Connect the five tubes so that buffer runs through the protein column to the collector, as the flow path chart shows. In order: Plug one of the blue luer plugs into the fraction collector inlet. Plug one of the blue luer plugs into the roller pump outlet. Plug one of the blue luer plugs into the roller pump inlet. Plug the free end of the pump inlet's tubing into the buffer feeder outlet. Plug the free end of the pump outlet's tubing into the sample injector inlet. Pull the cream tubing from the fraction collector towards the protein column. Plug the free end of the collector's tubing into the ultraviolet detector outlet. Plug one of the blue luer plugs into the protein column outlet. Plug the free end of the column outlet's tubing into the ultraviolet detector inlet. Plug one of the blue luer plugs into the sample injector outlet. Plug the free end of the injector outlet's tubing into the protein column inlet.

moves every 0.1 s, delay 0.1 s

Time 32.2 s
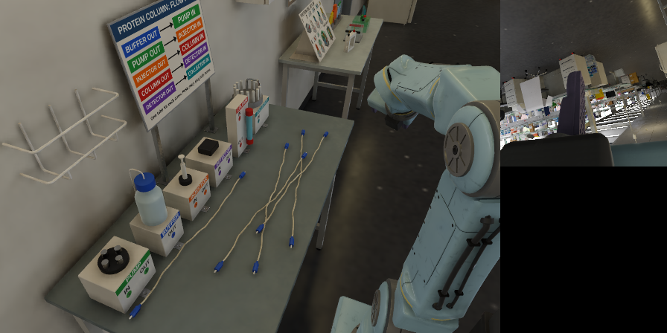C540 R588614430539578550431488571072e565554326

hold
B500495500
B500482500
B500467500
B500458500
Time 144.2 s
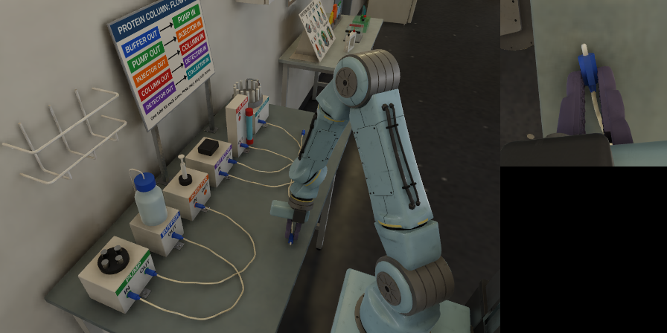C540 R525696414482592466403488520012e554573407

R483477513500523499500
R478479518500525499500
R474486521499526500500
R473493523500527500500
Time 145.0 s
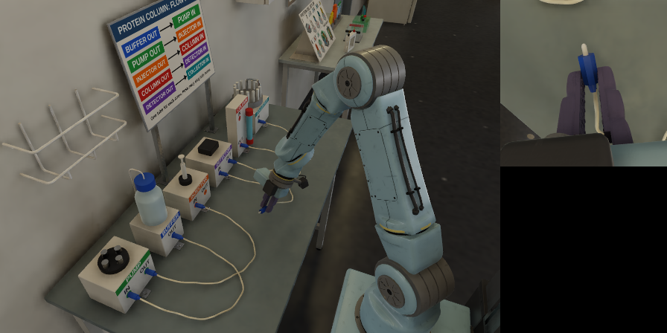C540 R504685432463592487444490583012e549571402

R472500525500527500500e481506499
R471500525500527500500e478507498
R471501525501526499500e476508496
R473500524501526499500
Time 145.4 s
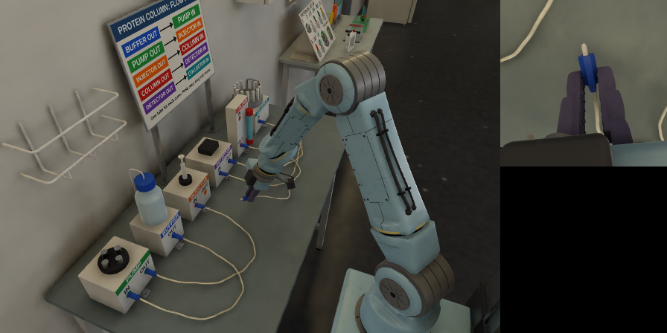C540 R492685443461592502482490598012e539574401

R475502521500524500500
R477503519500522500500
R478505517500520500500
R479506514501519500500
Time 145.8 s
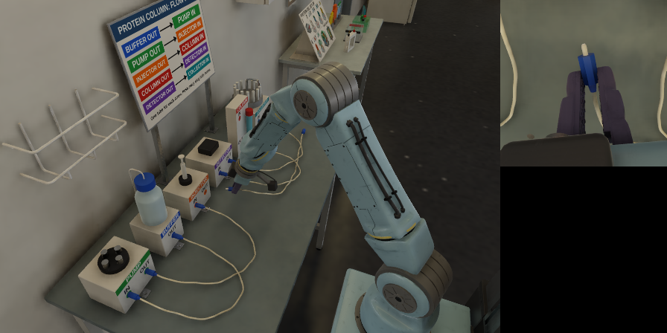C540 R482685451463592514514491599012e530578399

R483507510501516500500
R488506507500512500500
R494503504
hold
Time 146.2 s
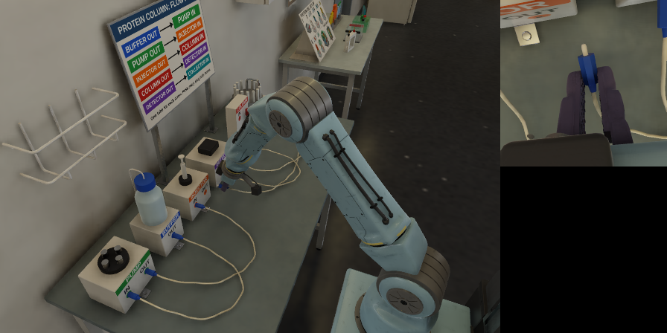C540 R474688456468592523539491592012e519584395

hold
R500500500500500500500
R499501499
R496503494
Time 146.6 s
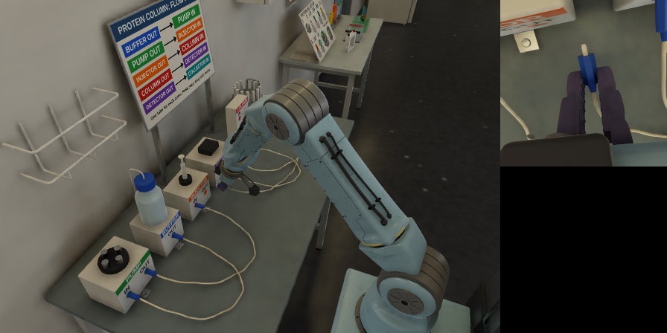C540 R474688456468592523539491592012e519584395

R492504489
R490505487
R490505487
R492504491
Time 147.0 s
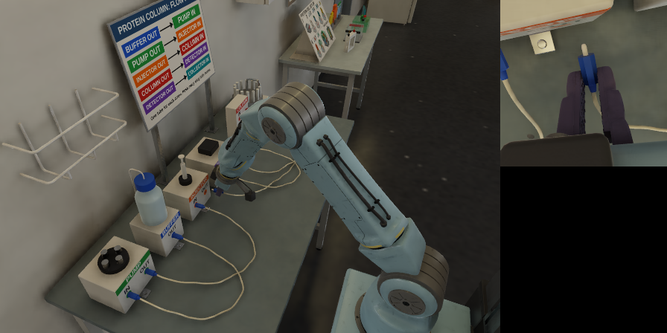C540 R470690451468592523539491592012e516584392

R494502496
R494500500
R494500501
R494500502
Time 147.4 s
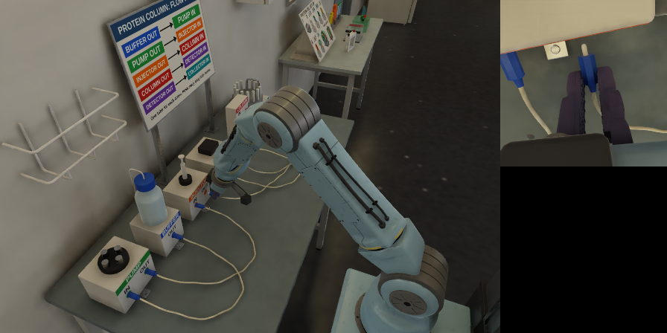C540 R467691450468592523539491592012e514586391

R494500503
R493500503
R492500504
R491500504e496505500
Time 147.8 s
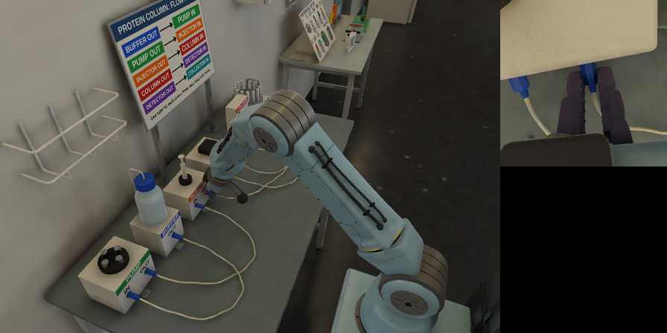C540 R465691451468592522539491592012e512587390

R490501504e496504501
R492501503e497503501
R493500502501500501500e499502501
Re500501501
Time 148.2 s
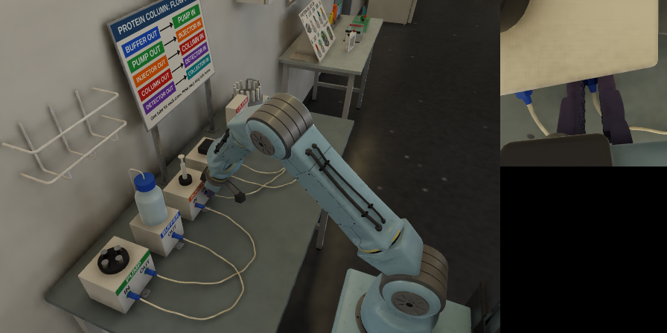C540 R464691451469592522539491592012e511588390

hold
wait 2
R497500502
R501500501
R501500500
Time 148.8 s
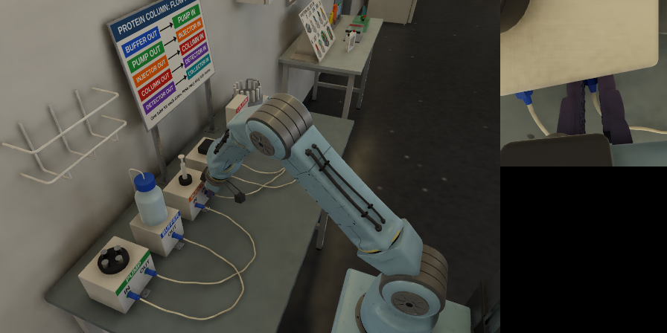C540 R464691451469592523539491592012e511588390

R501500500
hold
hold
R501500500500500500515
hold
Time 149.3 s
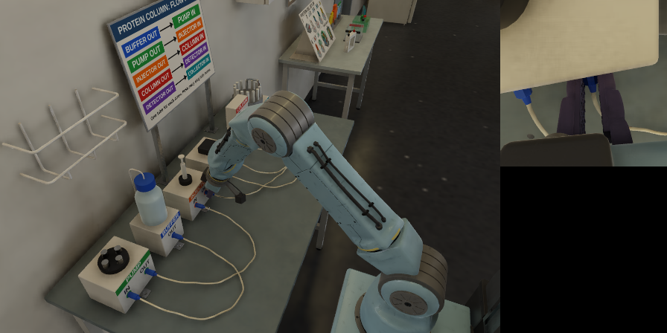C540 R464691451468592523539491592012e512587391

hold
hold
hold
hold
R502497498
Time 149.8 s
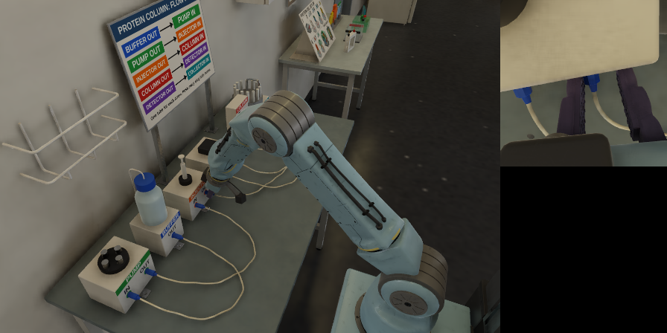C540 R464691451468592523539491592027e512587391

R505492495
R510484492
R517480493500501500500
R526480505502506503500
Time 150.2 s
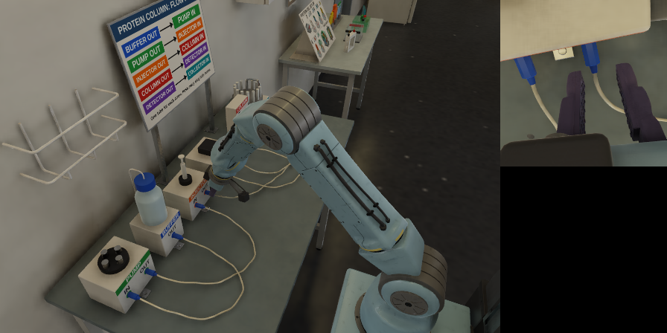C540 R469685448468592523540491591027e516582387

R531485517504510505500e530482510
R528490521504510505500e528487515
R521494518504509505500e520493512
R517496517504509505500e519495513
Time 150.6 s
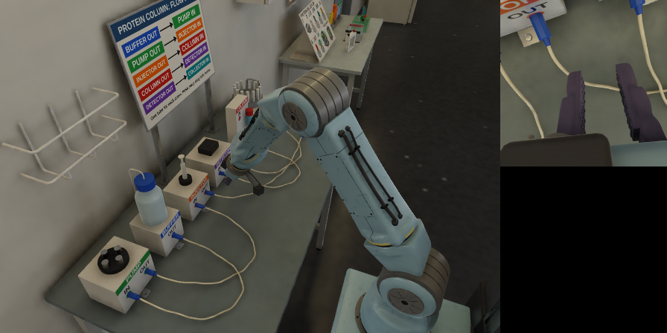C540 R480680456465587534553489584027e527576392

R518496517504508505500e525495519
R517497517504508504500e532495525
R514498514503507503500e536498528
R512498513503506503500e536501528
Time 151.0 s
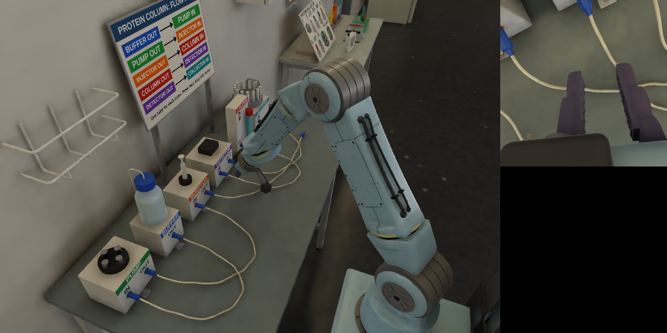C540 R488679463464583543564488576027e540574402

R512497512503506503500e532502524
R511497512503506503500e525503519
R511498513503506503500
R511499513503506502500
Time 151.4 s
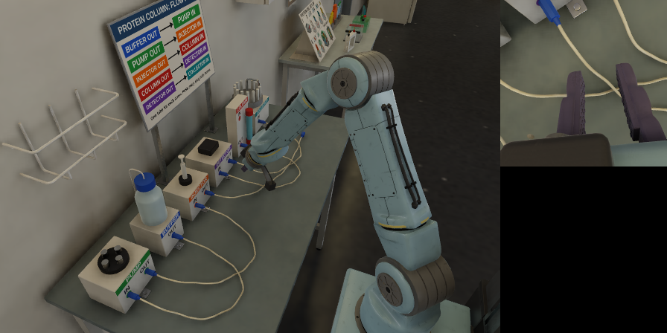C540 R493677469465579550571487569027e552575410

R515498517503508502500
R524499530503513503500
R533500540502518503500
R530502538499517502500
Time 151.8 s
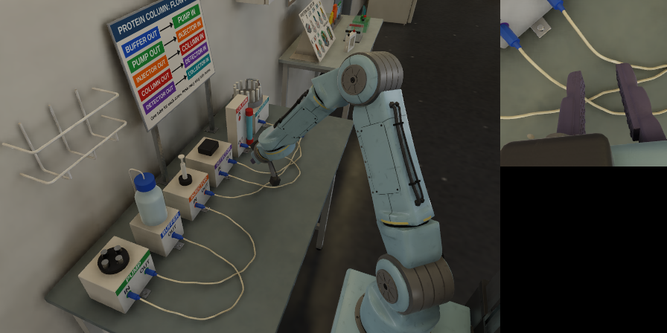C540 R503677481473576559584488554027e557577415

R522503530497514501500
R520503529496513500500
R521503531496514500500e502510512
R523504532496515501500e516515521
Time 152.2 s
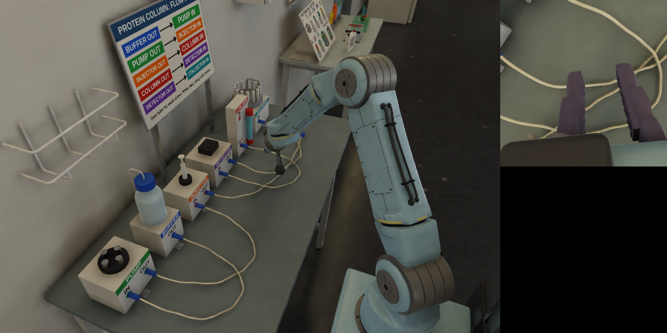C540 R512678493483579560592491538027e555579417

R527505536495516501500e520518524
R527505540494517502500
R531507546493520503500
R534507549494522503500
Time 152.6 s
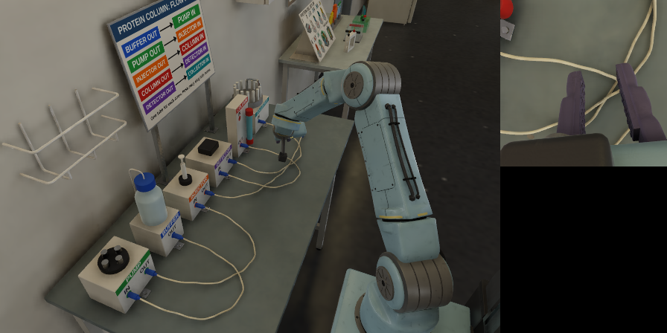C540 R526681512498584554600497509027e565591430

R532507547494521504500
R528507542495519504500
R526508538496517503500e507536522
R520510531497514503500
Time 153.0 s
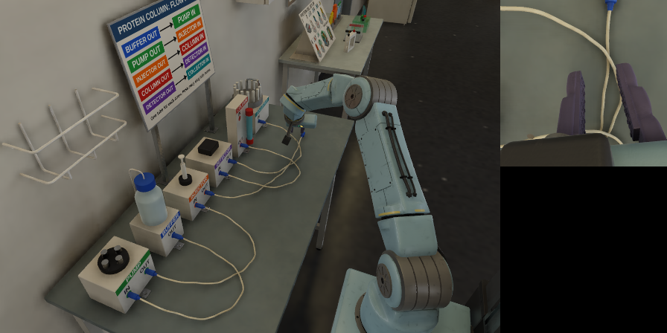C540 R538684531508589546598502480027e569607442

R516512526498512503500
R511515520499510502500
R507516514499508502500
R503511507499504501500
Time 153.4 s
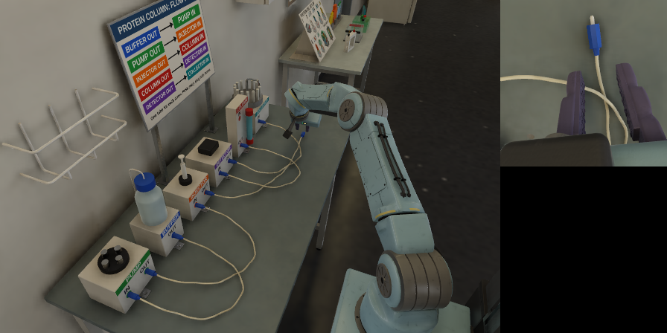C540 R544690540511590541593505464027e568620447

hold
hold
hold
R502507506500501500494
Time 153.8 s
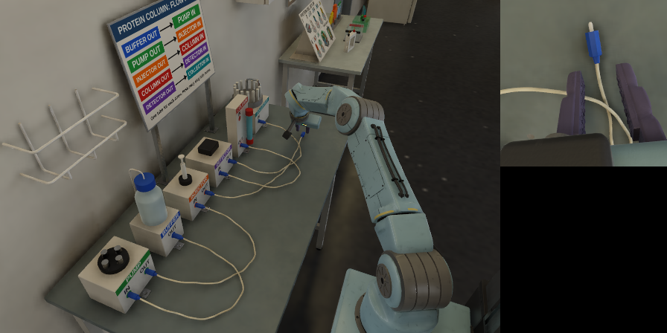C540 R544691541511591541593505464027e567621448

R504513511
R503516509
R502513506
R501511504
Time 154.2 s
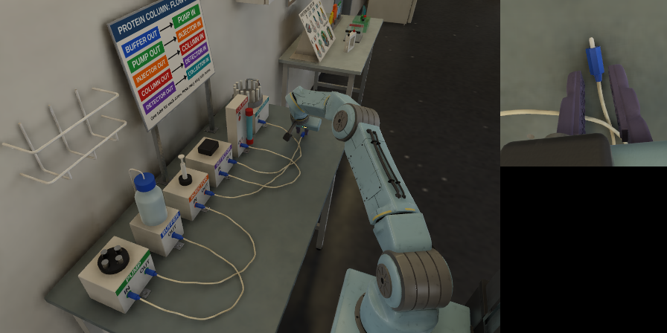C540 R545696544512591541593505463021e567627450

R501511502500500500479
R502506500
R503503499
hold
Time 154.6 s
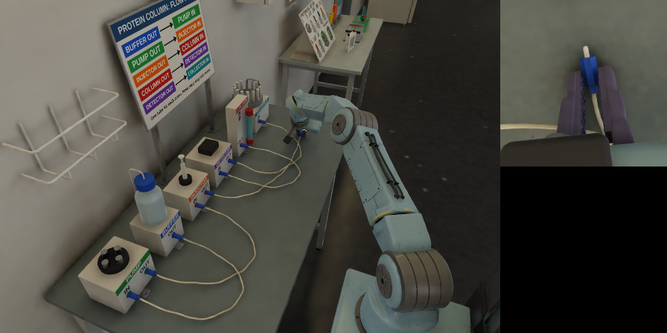C540 R546699545511590541593505463012e566631451

hold
hold
R505495495
R509487489
R516482482
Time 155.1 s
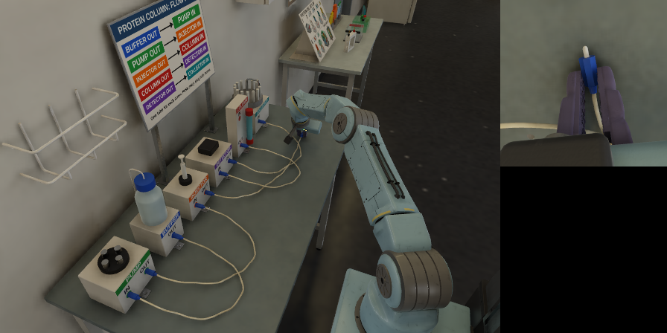C540 R547699544512591541593505463012e567628450

R523483475499500500500
R531480468498500500500e530455482
R535477463498500500500e532454478
R536477459498500499500e529454473
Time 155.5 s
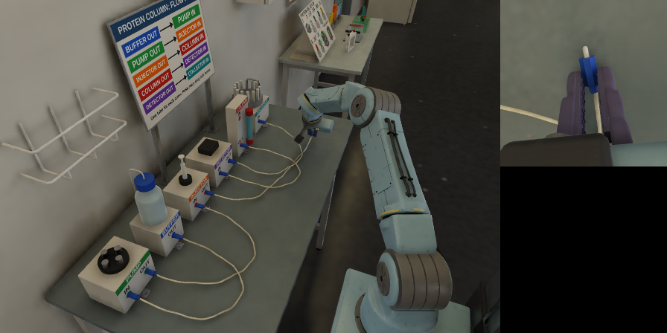C540 R559690532512591540593504463012e581605441

R534478456498499499500
R531478454498499499500
R528478453497500499500
R524479451
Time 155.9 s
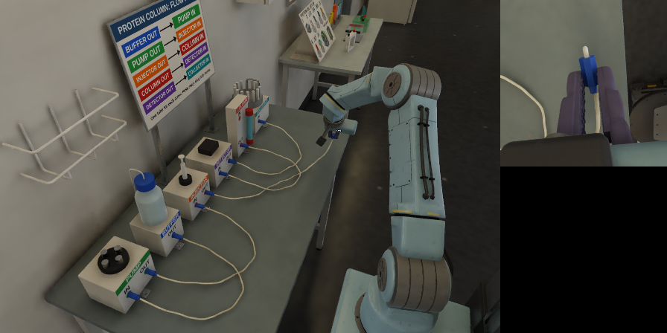C540 R572681514513591538593503463012e588591431

R519480450498499499500
R504477458498494499500
R486475470498488498500
R469477488498482496500e498489485
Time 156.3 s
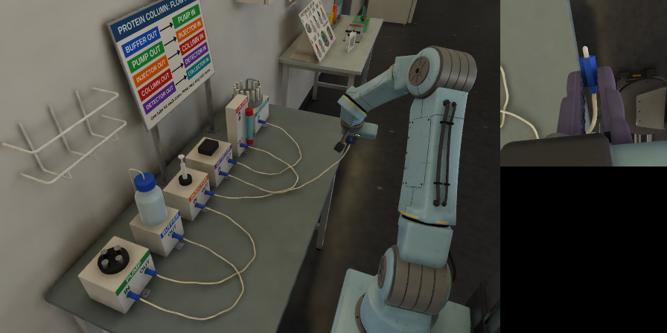C540 R579672494513592537594500467012e592575414

R458479503499477496500
R454481510500475496500
R452482510501474496500
R452484512502474496500
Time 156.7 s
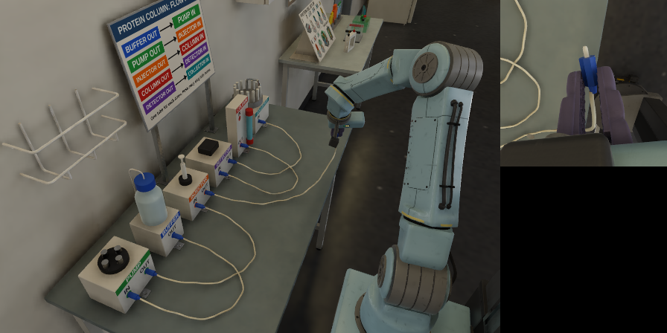C540 R563662492506592538600494498012e590572411

R453487514502475497500e494510514
R453490517502475497500e494513519
R454493518503475497500e491516521
R454496520503475497500e490519523
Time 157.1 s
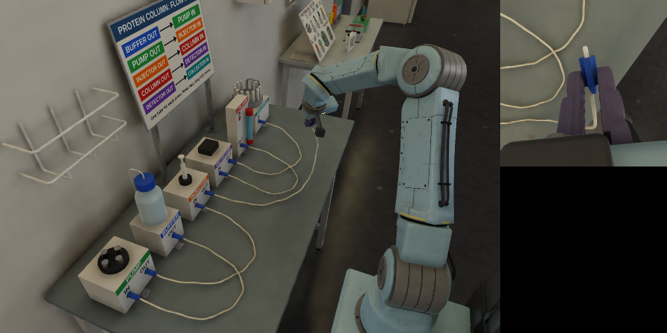C540 R539656499495591541590487541012e585578419

R455497521503475497500e488523525
R455499522504475498500e487525525
R457500521504476498500e485526525
R463501519504480499500
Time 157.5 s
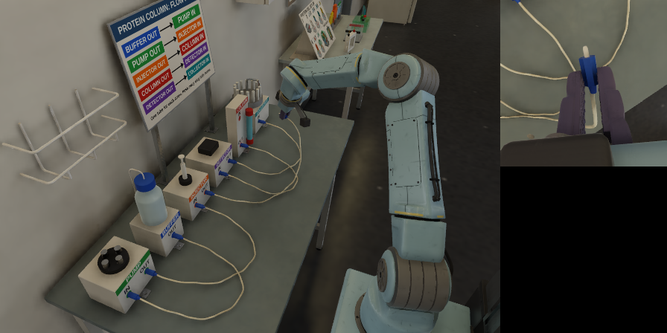C540 R521655507485590541571481568012e581586427

R470502516503484499500
R475503513503485499500
R478505511502487500500
R482506509502489500500
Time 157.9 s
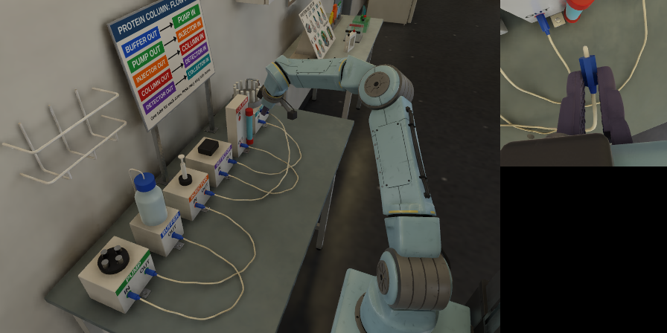C540 R507656515475588540549476584012e574596436

R484505507502491500500
R490503504501495500500
hold
hold
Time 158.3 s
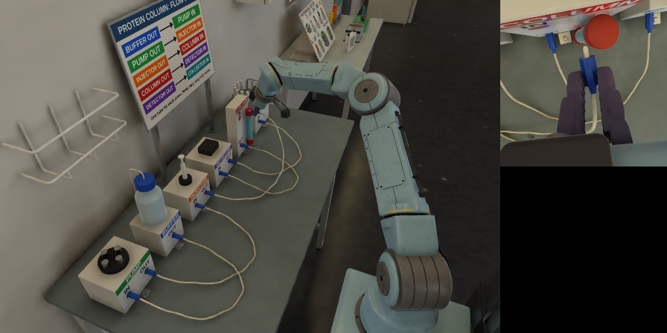C540 R500658518471588538538474589012e571602439

hold
R496503495
R492507489
R490508486
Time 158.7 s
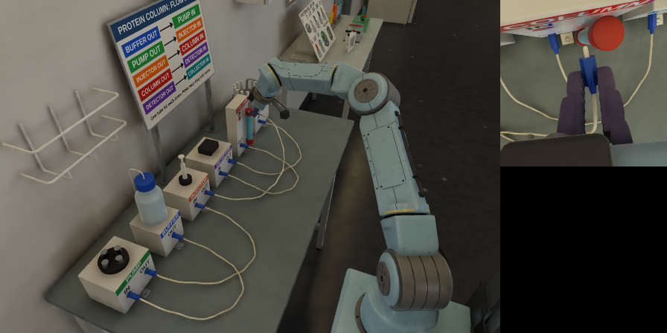C540 R499659515470588538538474589012e570601439

R491507487
R493505491
R495503495
R495502499
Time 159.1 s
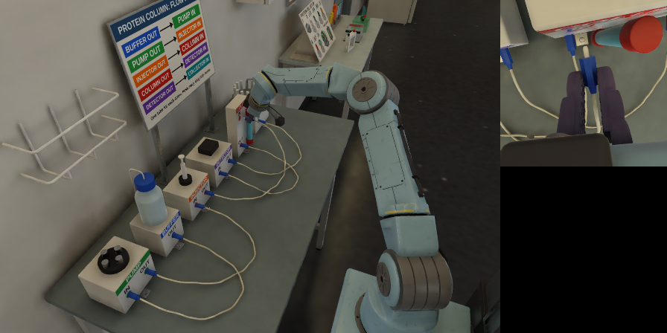C540 R495662511470588538538474589012e569600438

R494501501
R494500503e496506503
R494499503e496507503
R493500503
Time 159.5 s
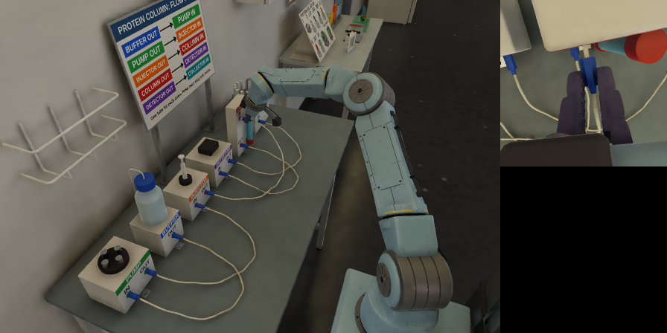C540 R493662512470588538538474589012e567601438

R492500503
R491500503
R489500502
R491500502
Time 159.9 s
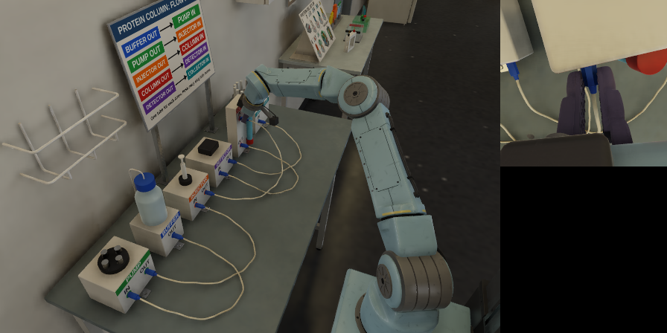C540 R491662513471588538538475589012e564603439

hold
hold
R498500500
R501500500
hold
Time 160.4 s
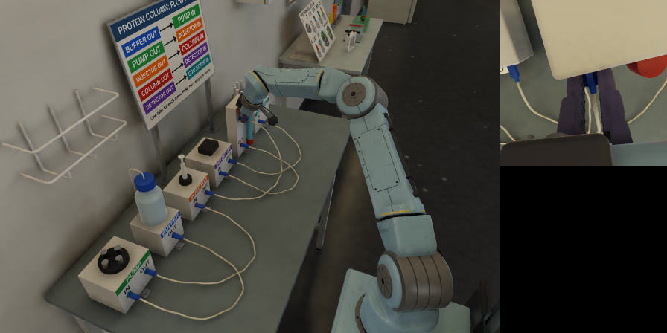C540 R491662513471588538538474589012e564603439

R501500500
hold
hold
R501500499500500500515
hold
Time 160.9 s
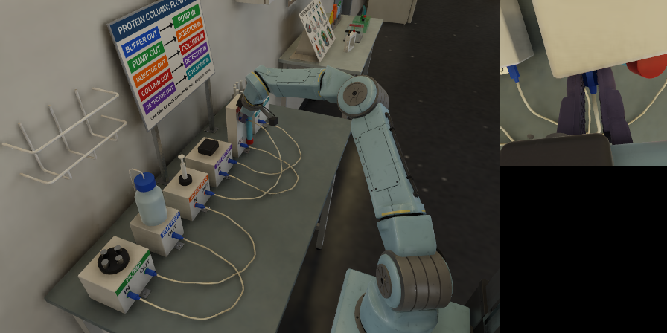C540 R491662513470588538538475589015e565603439

R501499500
hold
R500498499
R502495496
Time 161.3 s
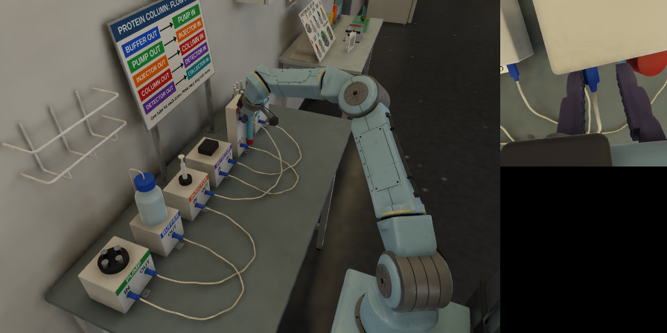C540 R491662513470588538538474589027e565603439

R506490492
R512484489
R519477486499500500540
R525473482497500500540
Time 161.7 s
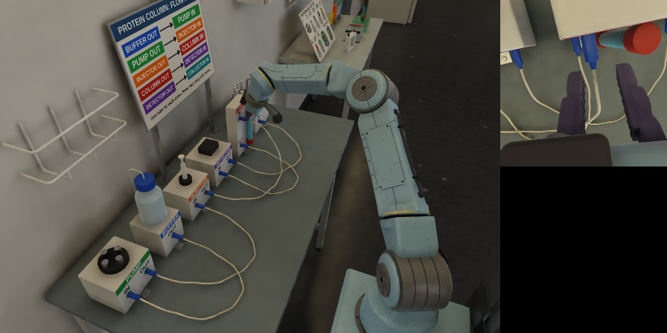C540 R496655508470588538538475589030e570596435

R530471479496500500540
R533470476494500500530e532477481
R531473478493500500500
R525478483494500500500
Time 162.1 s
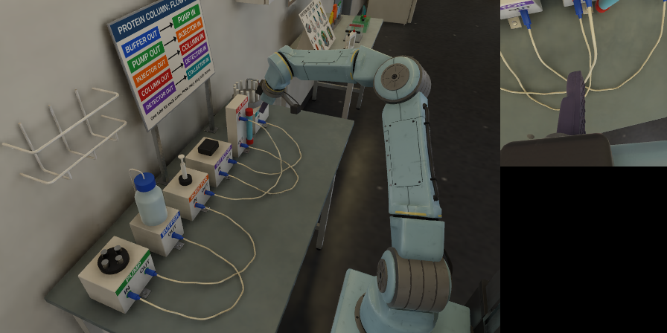C540 R510642498470590531539481590072e583585426

R515487489
R507494495498500500500
hold
R499501500
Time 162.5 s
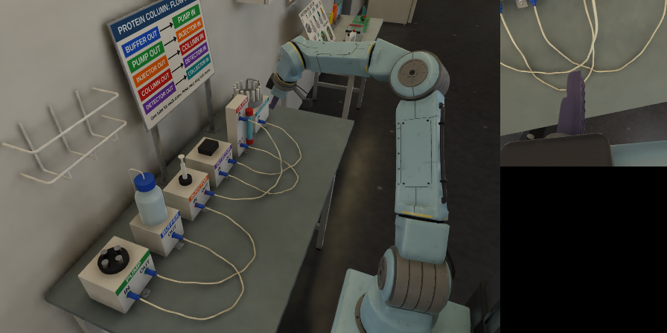C540 R514638495470591528539485591072e586583424

hold
hold
hold
hold
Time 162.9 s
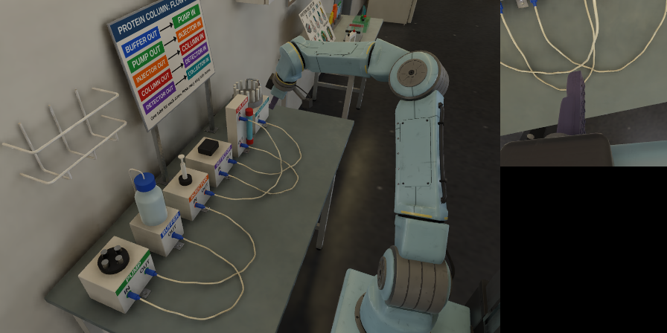C540 R514639495470591528539485591072e586583424

hold
hold
hold
hold
